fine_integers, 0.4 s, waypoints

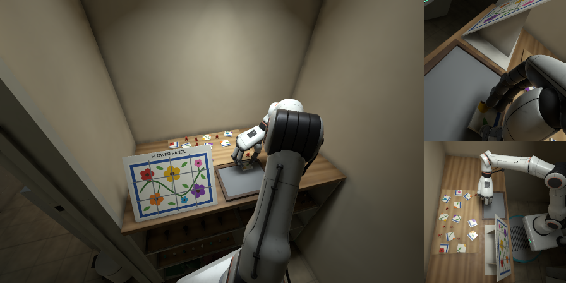R 490 -266 920, 0 0 -100, 15 99 0, 33, tips 22 40 176, 33 93 178, 9 96 178, -14 60 80, -31 60 72. Base. Camera 21 121 1517, 72 -30 -62, -39 -92 0
49050,-26567,92034,-2346,-31308,-57,3334,2151,3971,17637,3288,9264,17750,927,9607,17831,-1439,6023,7975,-3125,5955,7195,0,0,0

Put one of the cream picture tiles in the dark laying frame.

49015,-26551,90285,-2342,-31312,-57,1876,2239,4774,17451,3268,9126,17718,902,9050,17627,-1470,6055,7959,-3067,5953,7175,-4,0,0
